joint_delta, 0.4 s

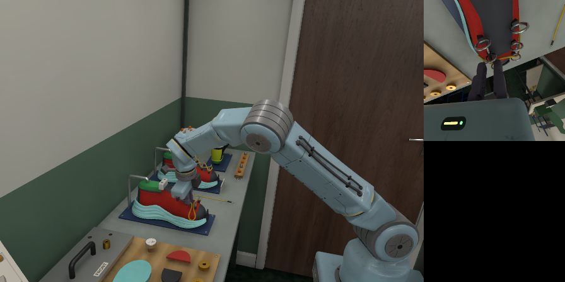R joints -16 49 -44 88 5 66 139, 604 -138 112, -10 -20 -98, -12 -97 21, 14. Torso joints 506. Camera 367 722 630, 19 -92 -33, -97 -22 7

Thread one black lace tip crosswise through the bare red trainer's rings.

R479463488544546416523500
